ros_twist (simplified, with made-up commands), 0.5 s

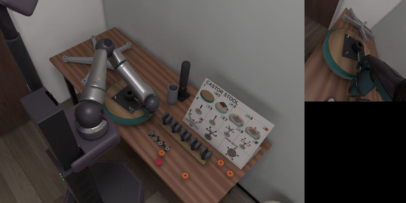R 385 25 113, 8 -3 -100, 31 95 0, 19, tips 17 23 106, 17 69 108, 6 43 74, -10 41 66, -21 39 60. Base. Camera -192 -673 1307, 43 47 -77, 74 -67 1

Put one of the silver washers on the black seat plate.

twist: {linear: {x: -0.027, y: -0.131, z: -0.116}, angular: {x: -0.02, y: 0.11, z: 0.69}}
gripper: {position: 0.016}
thumb: {thumb_x: 0.002, thumb_y: 0.005, thumb_z: 0.000}
index: {index_x: 0.001, index_y: -0.003, index_z: 0.000}
middle: {middle_x: 0.002, middle_y: 0.001, middle_z: 0.001}
ring: {ring_x: 0.000, ring_y: 0.000, ring_z: -0.002}
little: {little_x: 0.000, little_y: 0.002, little_z: 0.000}
cmd_vel: {linear: {x: 0.000, y: 0.000}, angular: {z: 0.000}}
